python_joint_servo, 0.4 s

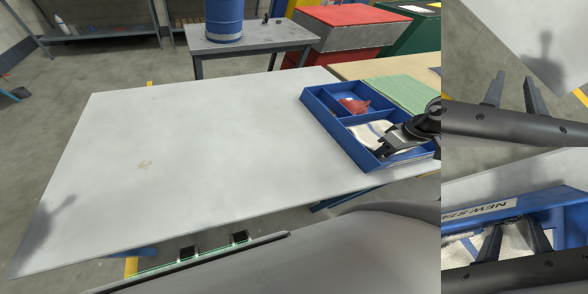R joints 117 110 -127 90 -103 77 -13, 245 -619 25, 0 -7 -100, 3 100 -7, 41. L joints 59 96 -60 120 79 -83 -37, 351 454 149, 18 16 -97, -86 -45 -24, 31. Torso joints 410. Base. Head -14 54. Camera 111 -17 453, 57 -14 -81, -24 -97 0
right.servo_j([2.044, 1.915, -2.224, 1.565, -1.794, 1.345, -0.235])
right.gripper.move(0.041)
left.servo_j([1.033, 1.678, -1.041, 2.088, 1.387, -1.443, -0.641])
left.gripper.move(0.031)
torso.move(0.410)
base.move(0.000, 0.000, 0.000)
head.move(-0.245, 0.942)

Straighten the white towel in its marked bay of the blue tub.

right.servo_j([2.042, 1.907, -2.232, 1.544, -1.788, 1.333, -0.248])
right.gripper.move(0.021)
left.servo_j([1.034, 1.676, -1.039, 2.089, 1.386, -1.447, -0.639])
